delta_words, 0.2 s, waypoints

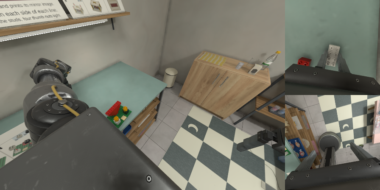R 328 289 33, 0 100 0, 77 0 -64, 110. L -628 619 541, -18 98 -10, -51 -1 86, 30. Base. Head 40 47. Camera 639, 1 74 67, 100 -1 0

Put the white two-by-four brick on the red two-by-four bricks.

L down 1 away 1 tipaway 0 close 30 B500500500
